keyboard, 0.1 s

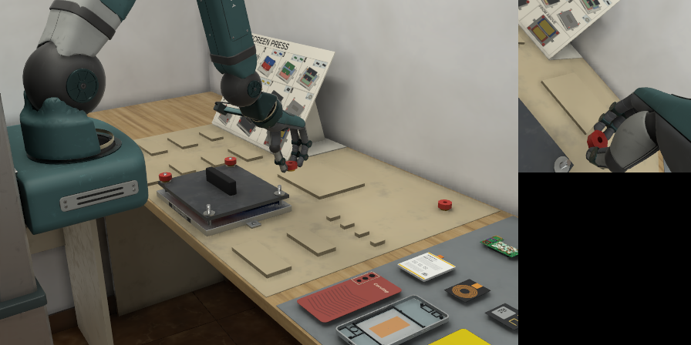R 50 462 1239, 9 99 9, 73 -13 67, 21, tips 15 27 124, 24 64 126, 6 63 125. Base. Camera 568, -1 36 93, 100 3 0

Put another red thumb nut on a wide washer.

> a6 s2 x15
